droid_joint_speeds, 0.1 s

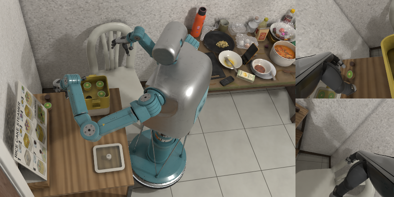R joints 29 13 -13 127 9 -108 19, 480 -200 133, 0 0 -100, 100 0 0, 96, tips 15 -12 123, 21 106 124, 4 106 125. L joints 66 51 -51 102 50 -78 32, 572 292 165, -1 8 -100, -99 12 2, 41, tips 16 -8 124, 15 -85 126, 6 -44 74. Torso joints 291. Base. Camera -186 1049 1624, 18 -55 -81, -88 -46 12

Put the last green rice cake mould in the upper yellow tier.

[0.00, 0.00, 0.00, 0.00, 0.00, 0.00, 0.00, 0.00, 0.000, 0.000, 0.000, 0.000, 0.000, 0.000, 0.000, 0.000, 0.000, -0.05, -0.32, -0.20, -0.74, -0.42, 0.39, -0.33, 0.57, 0.000, 0.000, 0.000, 0.000, 0.000, 0.000, 0.000, 0.000, 0.000, 0.000, 0.000, 0.000, 0.00]
